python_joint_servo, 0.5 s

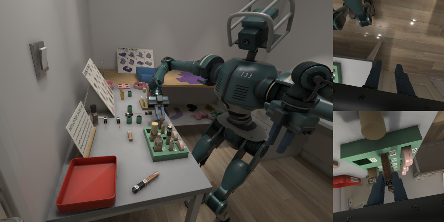R joints 73 76 -92 122 118 -33 -53, 398 -161 890, 22 78 -59, -96 27 0, 17. L joints 99 81 -72 127 108 -110 30, 310 330 1034, 0 0 -100, 35 94 0, 28. Torso joints 341. Base. Camera 829 479 1305, -53 -73 -43, -84 54 11
right.servo_j([1.273, 1.320, -1.604, 2.123, 2.059, -0.575, -0.930])
right.gripper.move(0.017)
left.servo_j([1.729, 1.415, -1.255, 2.221, 1.893, -1.921, 0.515])
left.gripper.move(0.028)
torso.move(0.341)
base.move(0.000, 0.000, 0.000)

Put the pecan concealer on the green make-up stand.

right.servo_j([1.242, 1.309, -1.611, 2.106, 2.060, -0.553, -0.960])
right.gripper.move(0.012)
